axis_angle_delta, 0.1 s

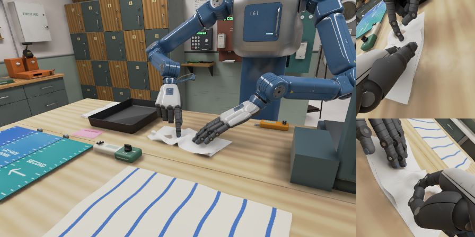R 658 -284 15, -1 0 -100, 92 39 0, 0, tips 46 111 134, 41 156 172, 8 57 91, -14 54 83, -31 53 77. L 676 -16 -15, 0 -1 -100, -38 92 -1, 42, tips 79 -148 105, 38 -204 137, 6 -217 145, -25 -205 138, -57 -174 121. Camera 1476 151 417, -83 -42 -37, -44 90 -4

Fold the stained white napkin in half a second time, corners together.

right position: 0.0 -0.4 0.0; rotation: -0.63 0.73 -0.26 0.2; thumb: 0.0 0.0 0.0; index: -0.1 -0.1 0.0; middle: 0.0 0.0 0.0; ring: 0.0 0.0 0.0; little: 0.0 0.0 0.0
left position: 0.0 0.4 -0.1; rotation: 0.79 0.59 0.18 0.7; gripper: 4.0; thumb: 0.0 0.0 0.0; index: 0.0 0.0 0.0; middle: -0.1 0.2 0.3; little: 0.0 0.0 0.0
